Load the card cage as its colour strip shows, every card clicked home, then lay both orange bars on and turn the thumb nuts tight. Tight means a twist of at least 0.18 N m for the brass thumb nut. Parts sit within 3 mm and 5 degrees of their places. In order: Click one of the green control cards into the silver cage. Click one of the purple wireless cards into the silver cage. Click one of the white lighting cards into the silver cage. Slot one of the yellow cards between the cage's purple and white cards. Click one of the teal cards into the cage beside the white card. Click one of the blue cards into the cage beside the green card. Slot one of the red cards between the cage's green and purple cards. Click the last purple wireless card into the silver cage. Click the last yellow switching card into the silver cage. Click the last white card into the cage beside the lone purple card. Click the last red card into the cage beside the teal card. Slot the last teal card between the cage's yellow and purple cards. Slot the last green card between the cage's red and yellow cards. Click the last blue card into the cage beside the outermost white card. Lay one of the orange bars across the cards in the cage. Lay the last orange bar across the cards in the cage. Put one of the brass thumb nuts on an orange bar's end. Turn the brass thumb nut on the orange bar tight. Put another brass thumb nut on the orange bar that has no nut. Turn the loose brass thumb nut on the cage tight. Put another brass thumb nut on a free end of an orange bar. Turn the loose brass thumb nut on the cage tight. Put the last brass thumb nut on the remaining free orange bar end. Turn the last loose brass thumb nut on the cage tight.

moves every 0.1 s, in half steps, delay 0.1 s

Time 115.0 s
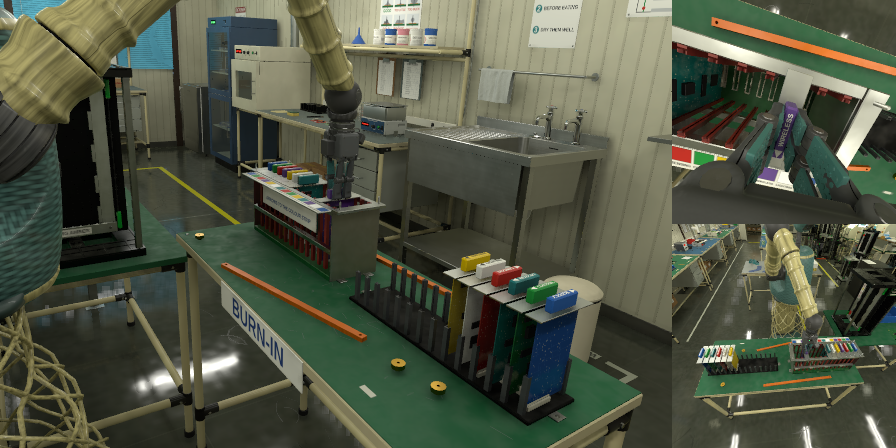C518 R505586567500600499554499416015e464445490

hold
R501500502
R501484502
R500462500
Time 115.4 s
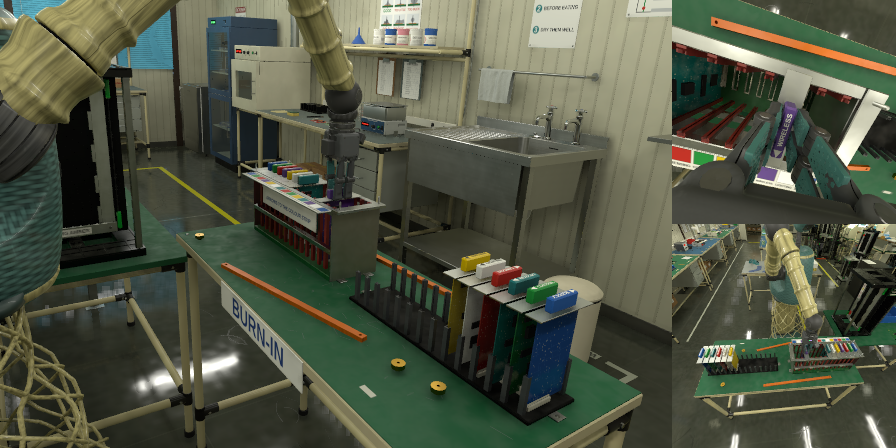C518 R505586567500600498554499416018e464445490

R500436496
R505426485
R522438459
R541462430500500500504e516478431
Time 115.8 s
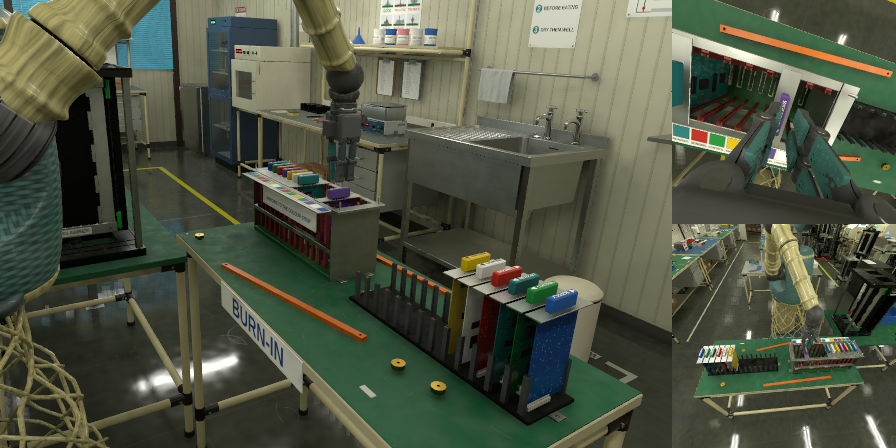C518 R507573565500600499554499416018e461440485

R555482405
R563494393
R565500388
R564502389
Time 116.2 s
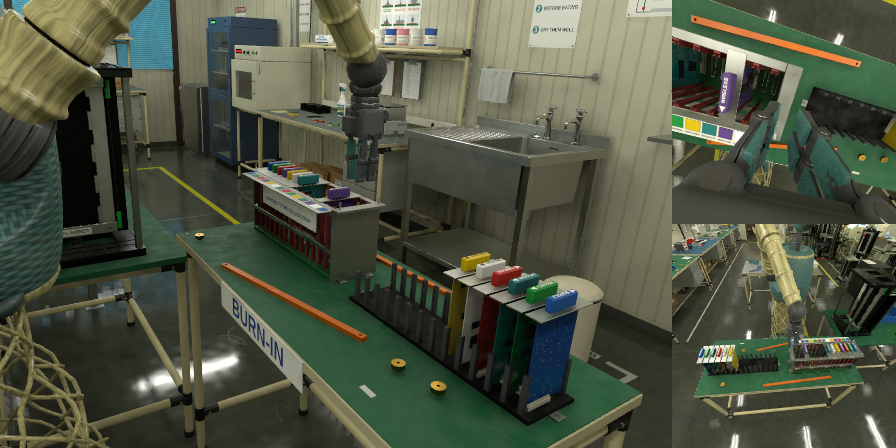C518 R519569544500600499554500416022e465436469

R565502388e529504415
R565500388e527506416
R565500388e524508420
R564500389e520508421
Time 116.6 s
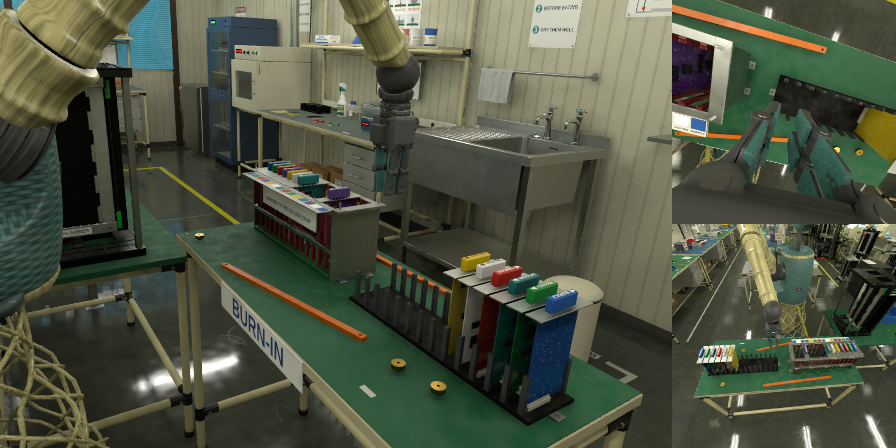C518 R531570523499600500554500416022e471436451

R562502390e517512424
R565500388e516514425
R565500388e516518425
R564502389e515520429
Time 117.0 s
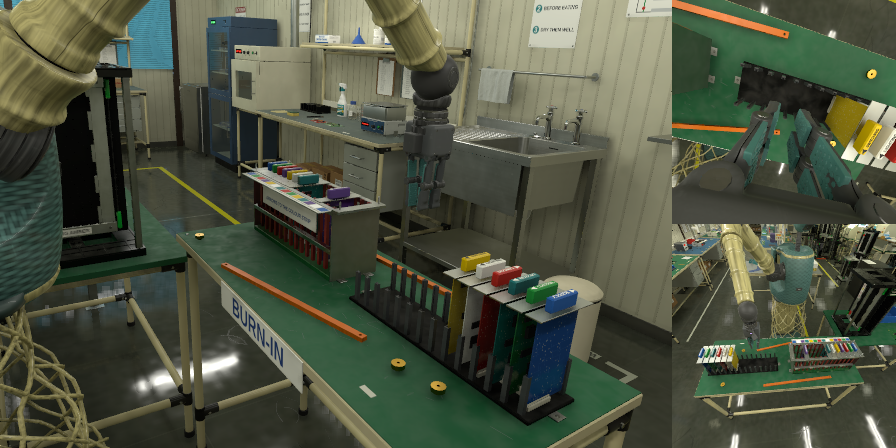C518 R547570496499600500554500416022e476439433

R562502391e514522432
R558504397e514524438
R551512411497500499500e515526451
R539520431
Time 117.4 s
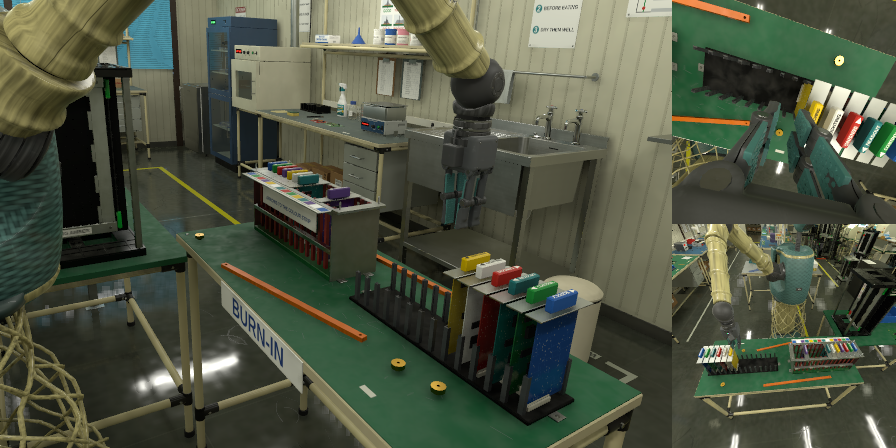C518 R560571473499600500554500416022e479444417

R525524460
R510522483
R502514495
R500504500
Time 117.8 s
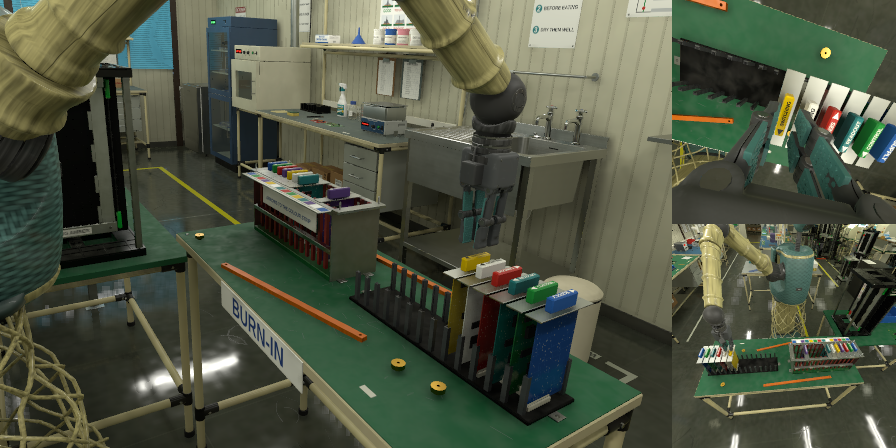C518 R565576465499600499554500416022e482449412

R500500500
hold
hold
hold
hold
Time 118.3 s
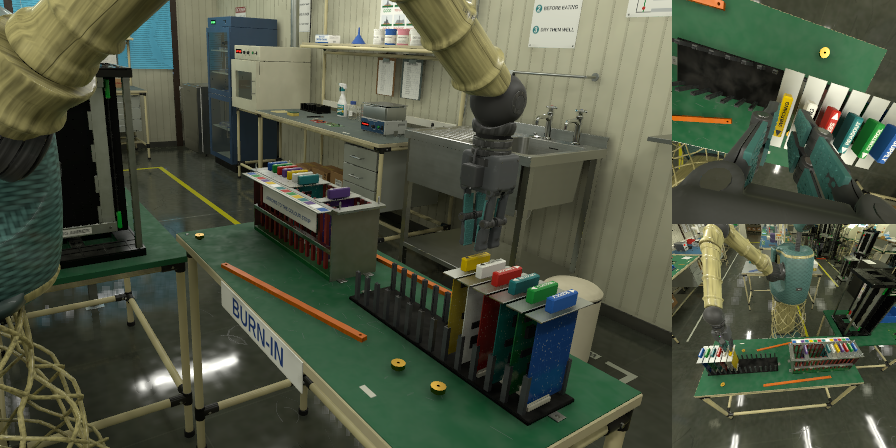C518 R565577465499600499554499416022e482449412

hold
R497498503
hold
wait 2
R498524501
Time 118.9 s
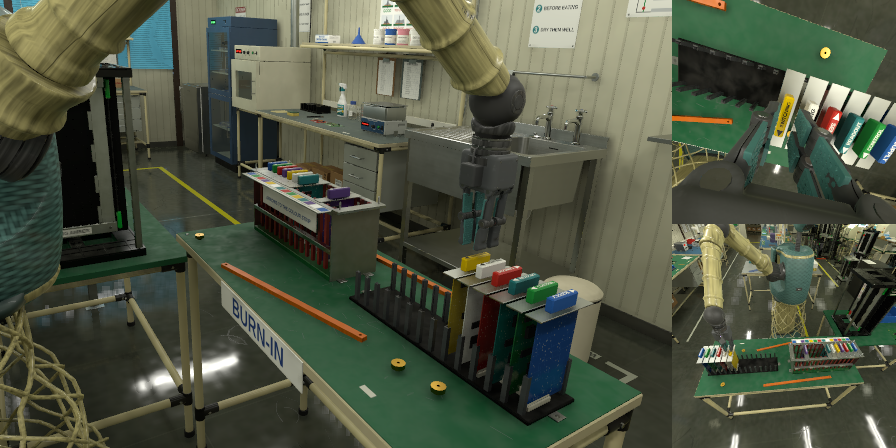C518 R565577465499600499554499416022e482449413

R498548501
R498554501
R501540502
R498520501
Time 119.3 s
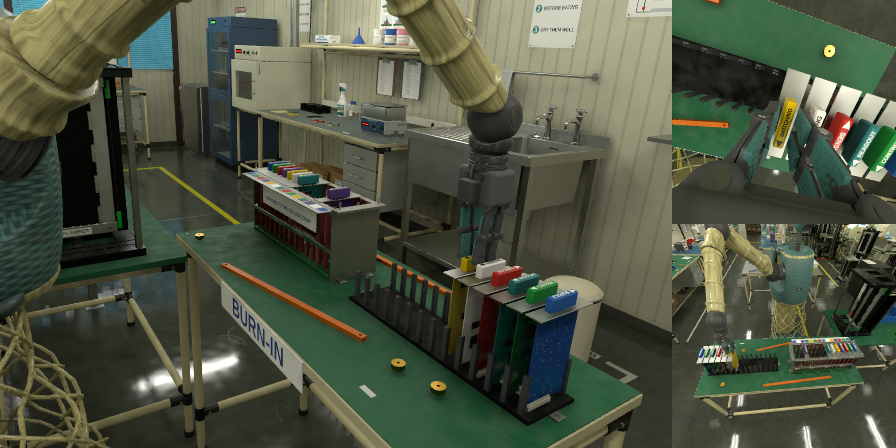C518 R565585465499600499554499416022e485452415

R498504501500498500478
hold
hold
hold
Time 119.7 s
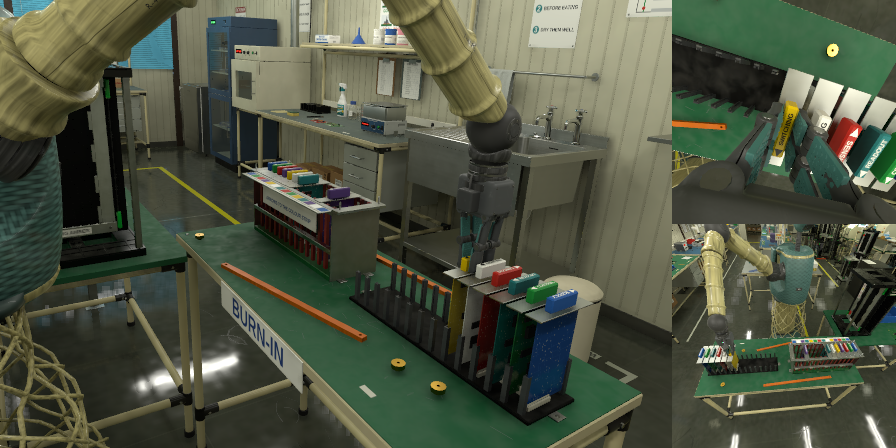C518 R565587465499600499555499417013e486453415

R498498501
R498488501
R498474501e490490491
R498454501e484482487
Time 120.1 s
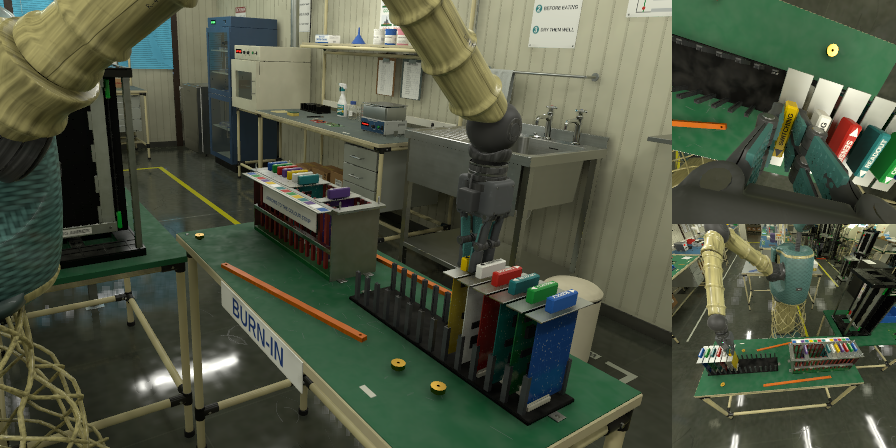C518 R565587465499600499555499417012e486453415

R498440501e480476487
R498430501e475472486
R497424503e471470488
R494406507e463462489
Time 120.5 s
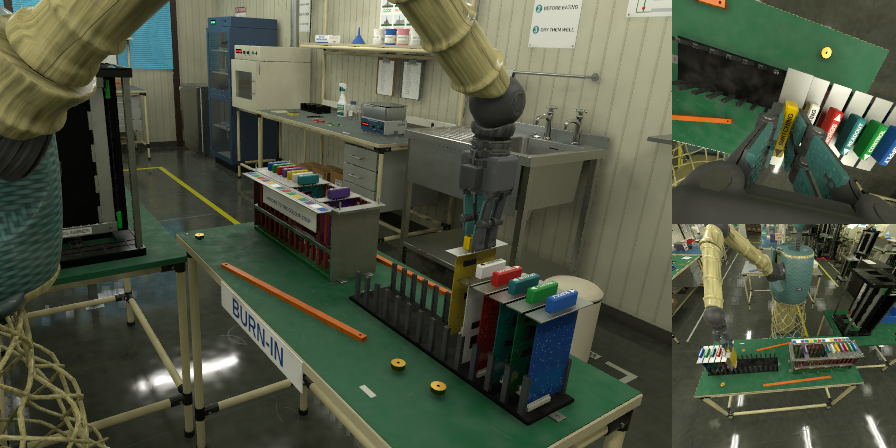C518 R565577465499600499555499417012e482448412

R490388513e458456493
R476380533e454452503
R463388558e454450518
R451406582e456452537
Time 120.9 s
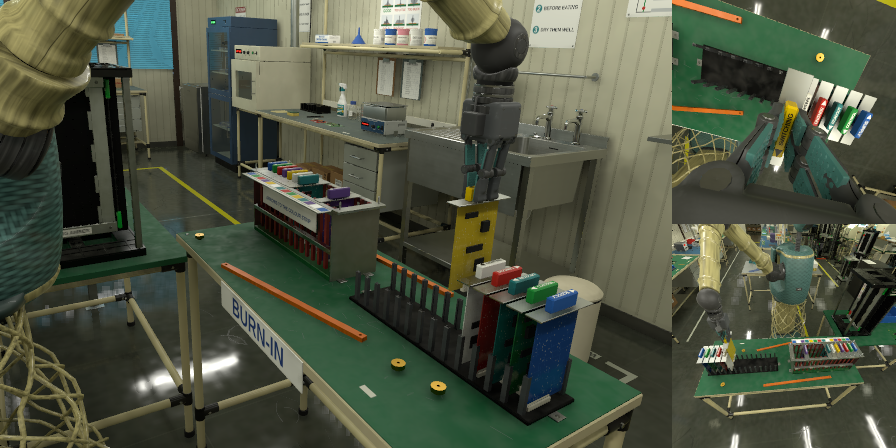C518 R563553468499600499555500416012e473439411

R442424598500500500500e461456548
R438446604e467464554
R434458610e472468559
R433472614e476474563
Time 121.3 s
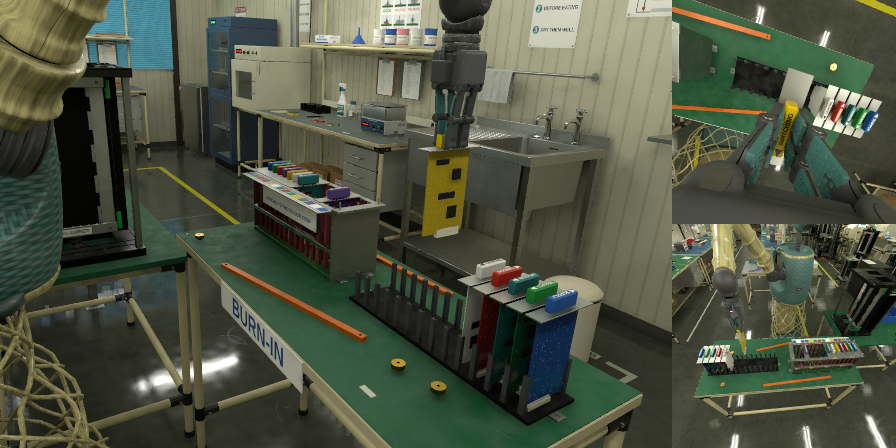C518 R551536488500600498555499416012e464430420

R432480617e476478570
R430488618e477484572
R430494618e479488573
R430496618e481490576
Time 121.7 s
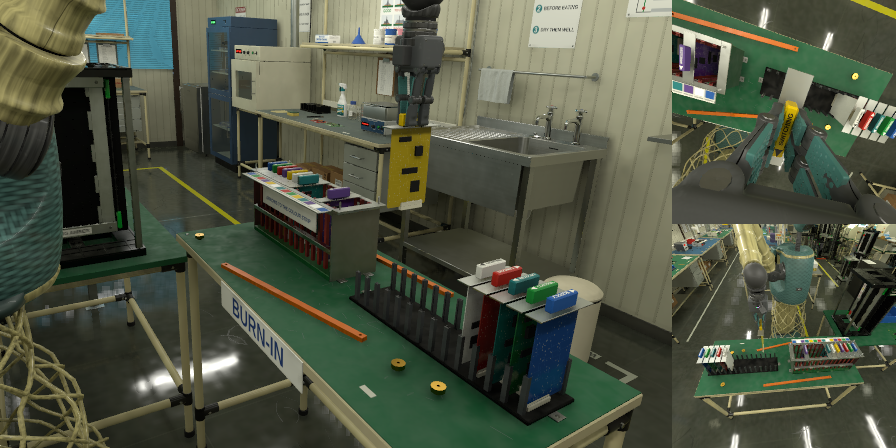C518 R537532513500600498555499416012e459425435

R432498615e479492577
R432500615e478496580
R430500618e478500580
R430498618e476502580
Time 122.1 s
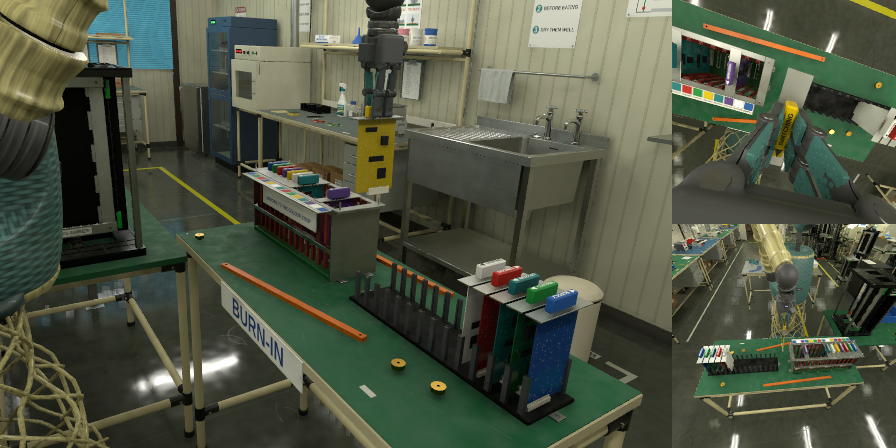C518 R524532534500600498555498416012e453423453

R430500618e474506581
R433500614e476510580
R436500609e475512579
R445504595e479512566
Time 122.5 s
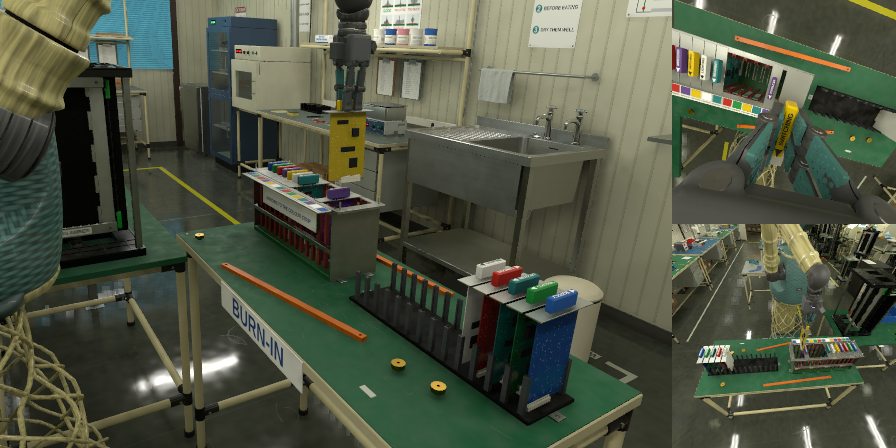C518 R507532563500600498555498416012e448424471

R455510576
R473516545
R487516522
R497512508
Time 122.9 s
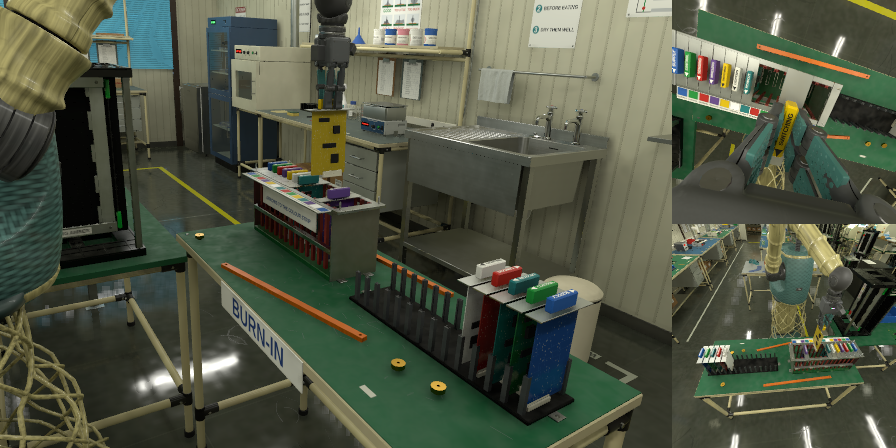C518 R498534579500600498555498416012e444427483

hold
hold
hold
hold
R500500500
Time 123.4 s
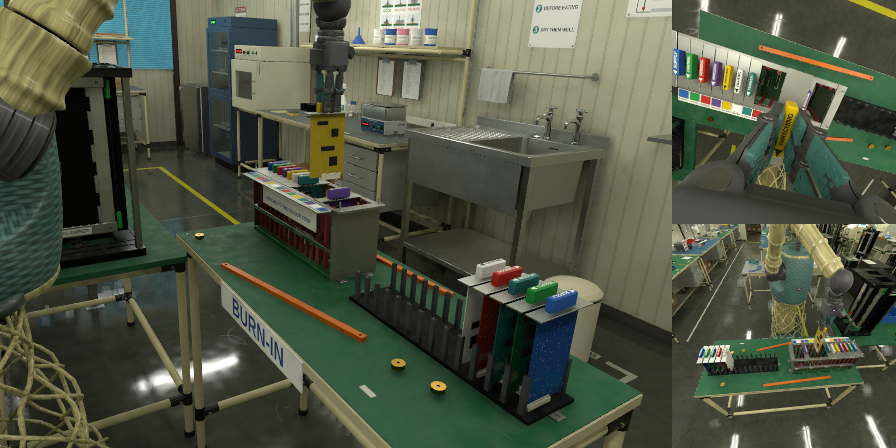C518 R497535580500600499555499416012e444427484

R501500497
hold
hold
hold
R498522501
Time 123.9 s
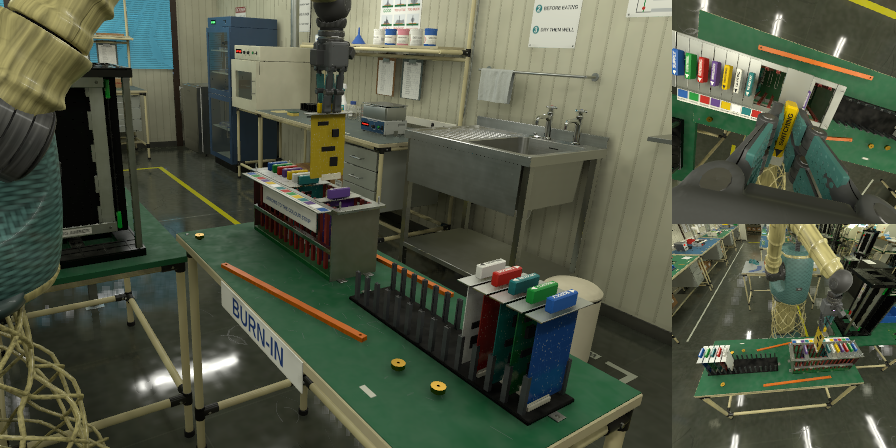C518 R497536580500600499555499416012e444427484

R499546503
R501554502
R501546502
R497534499
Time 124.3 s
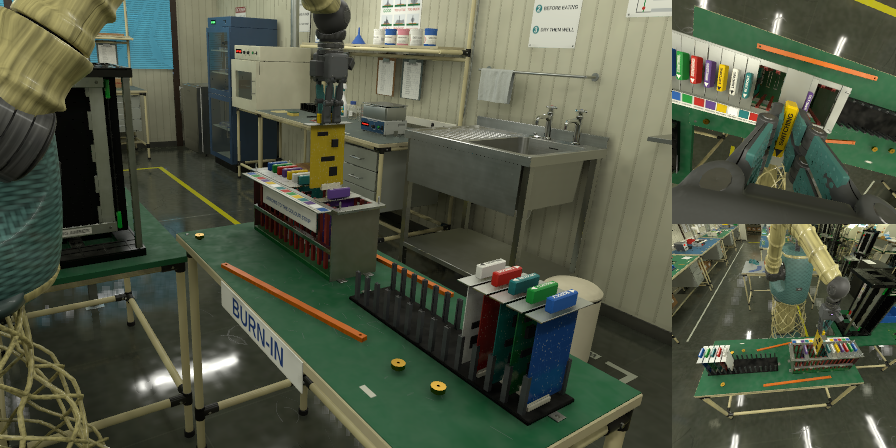C518 R497542580500600498555499416012e446429487

R497524499
R500512500
hold
R500498500
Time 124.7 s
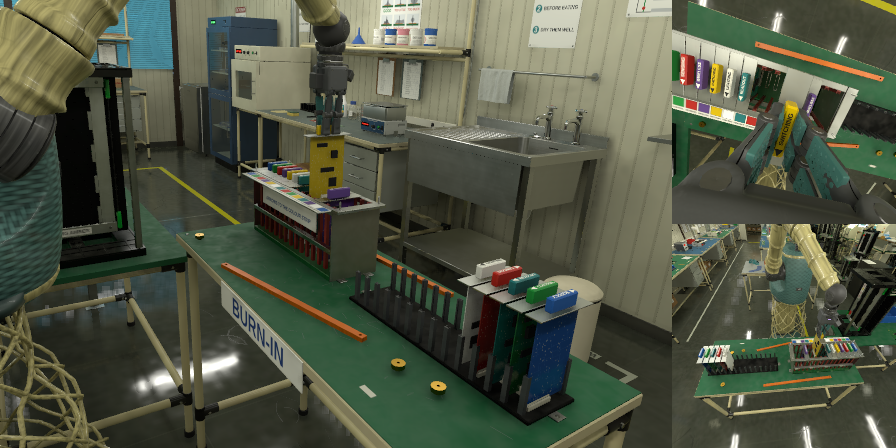C518 R497549580500600498555499416012e447431489

hold
hold
hold
hold
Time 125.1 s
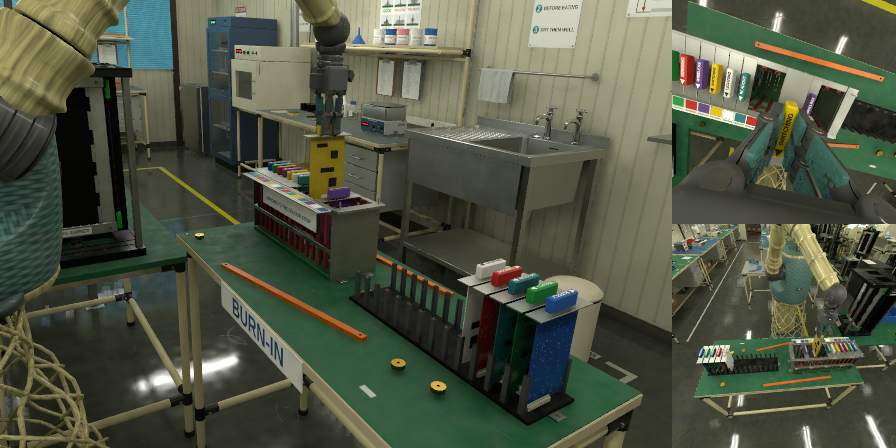C518 R497549580500600499555499416012e447431489

R499500503
hold
hold
R500498500
hold
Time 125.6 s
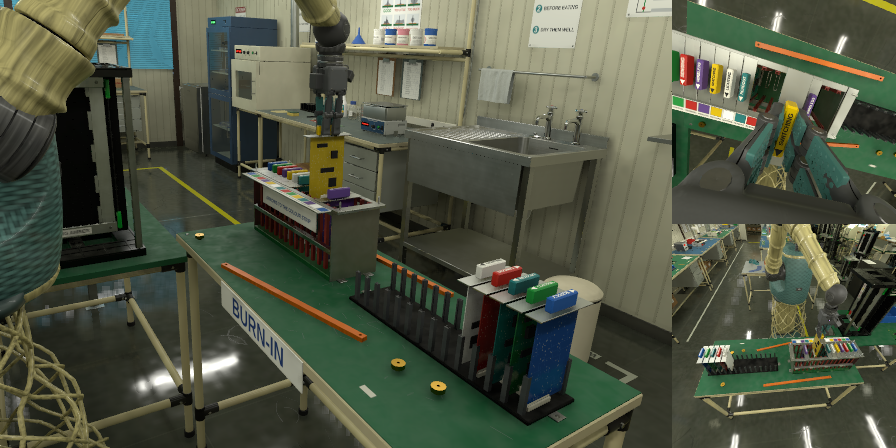C518 R497549580500600498555499416012e447431489

R500514500
R500544500
R501574502
R501594502e526536528
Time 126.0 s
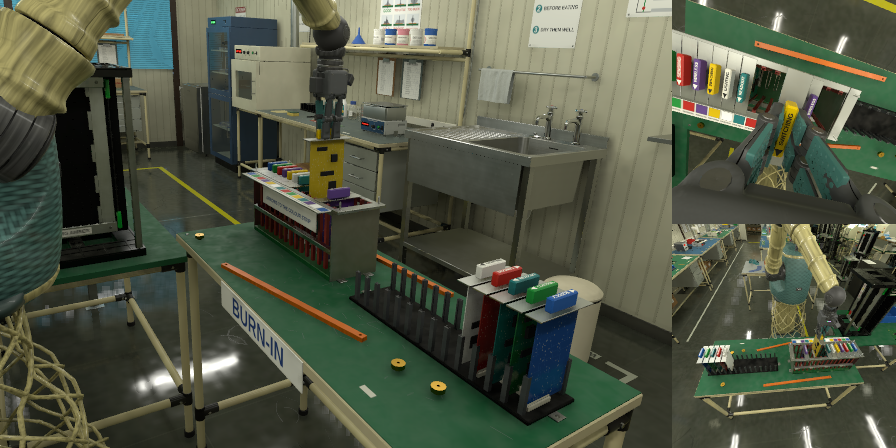C518 R497553580500600499555499416013e448433490

R500602500e530542531
R500602500
R500586500
R501566502
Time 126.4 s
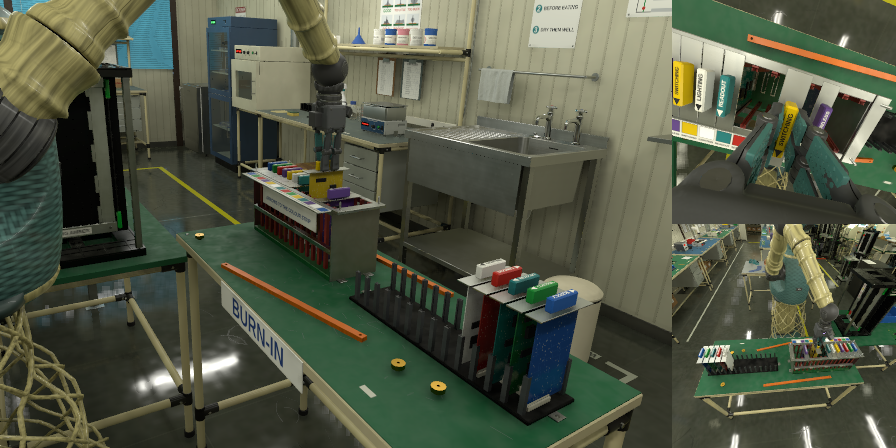C518 R497574580500600498555499416013e453441497

R501546502
R501542502
R501536502
R501528502
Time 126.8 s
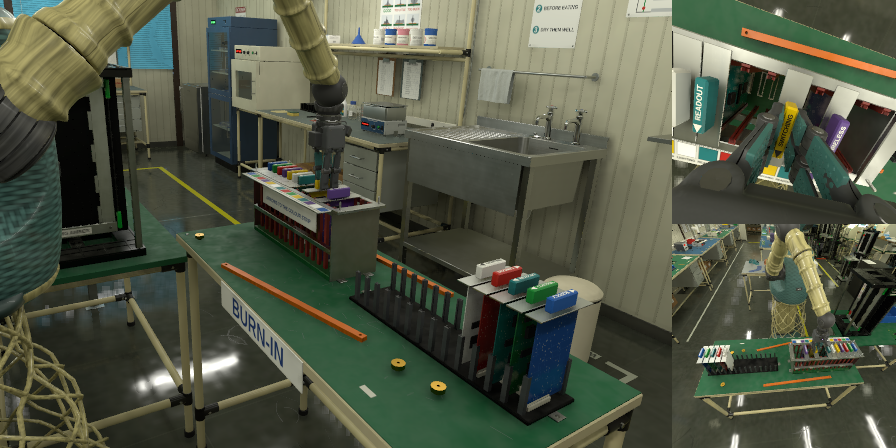C518 R497584580500600498555499416012e456446501

R501528502
R501526502
hold
hold
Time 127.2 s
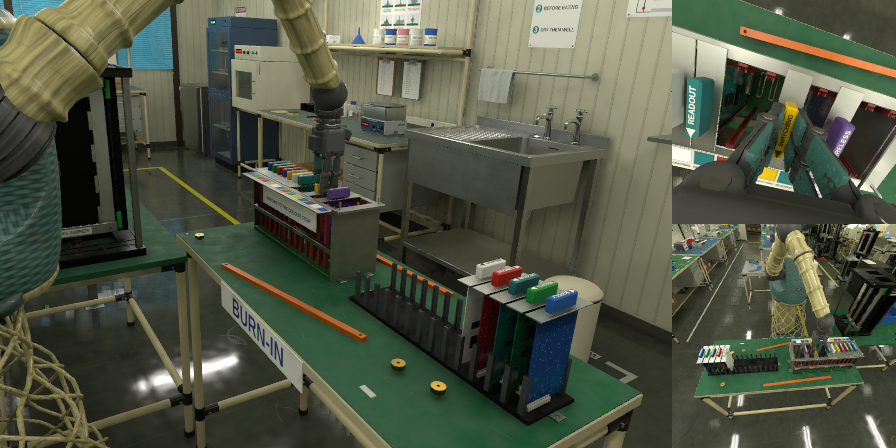C518 R497586580500600498555499416012e456447502

R501512502
R501504502
hold
R501504502500500500510
R501504502500500500505
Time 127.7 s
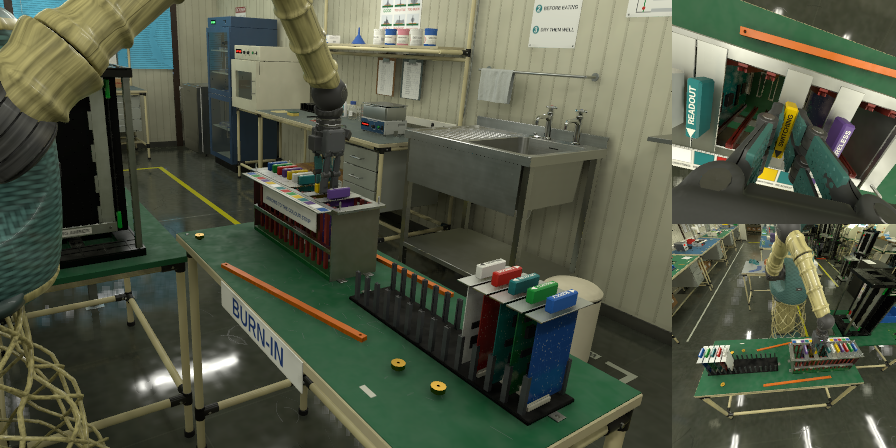C518 R497586580500600498555499416012e456447502

hold
hold
R500500500
R500482500
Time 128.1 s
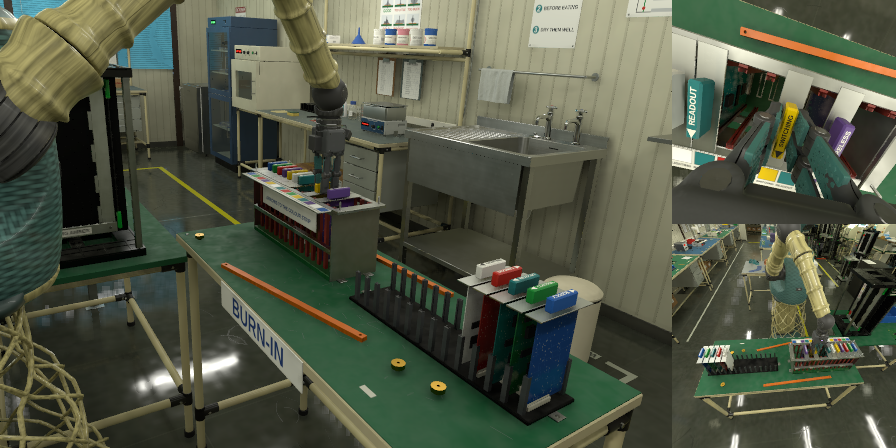C518 R497586580500600498554499416018e456447502

R499458498
R502432493
R508424482e494462457
R528440452e509466441
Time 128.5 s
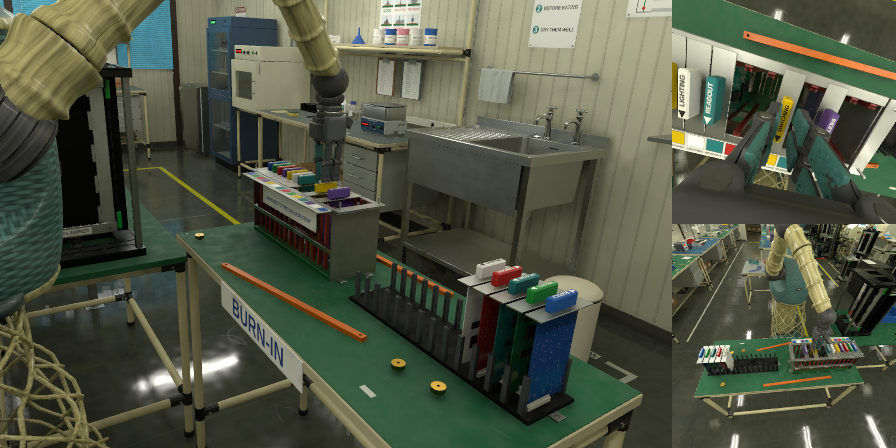C518 R498578580500600498554499416018e454443499

R547466419500500500504
R562484396
R568496385
R568500385
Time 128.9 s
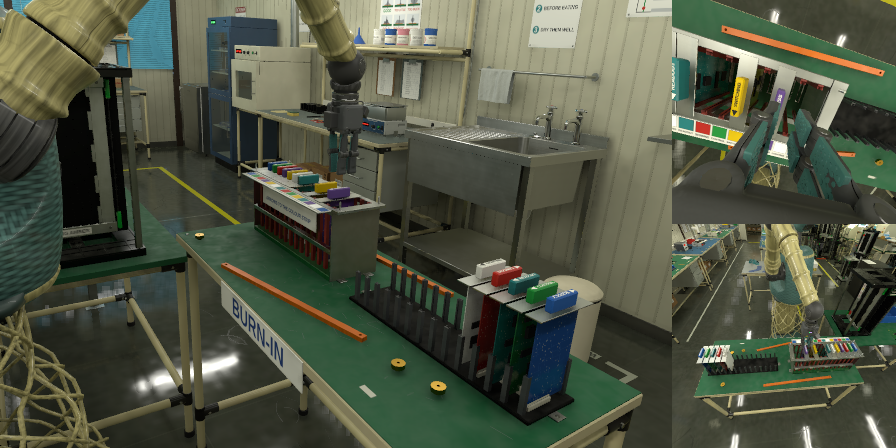C518 R507569564500600499555499416022e457436484

R570502384e537494414
R570502382e536498412
R570502382
R569500380
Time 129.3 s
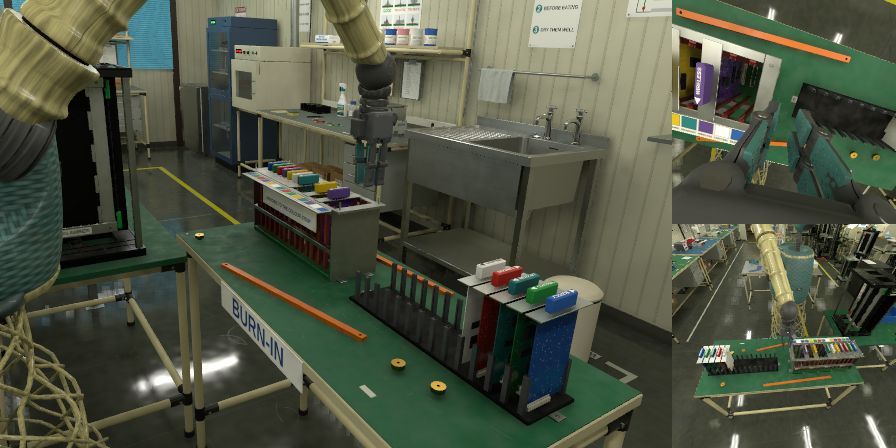C518 R523570536499600499555500416022e465435466

R570500382
R568500385e525508417
R571500381e524512415
R570500382e522514420
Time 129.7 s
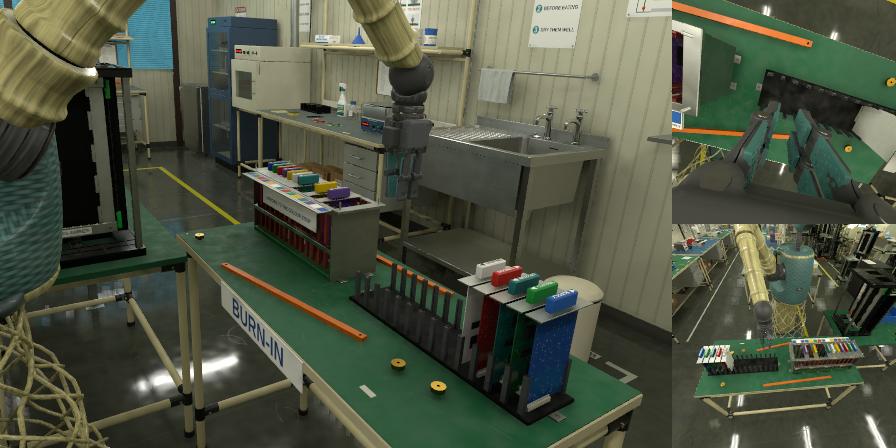C518 R538570510499600499555500416022e471436447

R568500385e519516424
R568500383e517520424
R568500383e516522427
R568500383e517524429
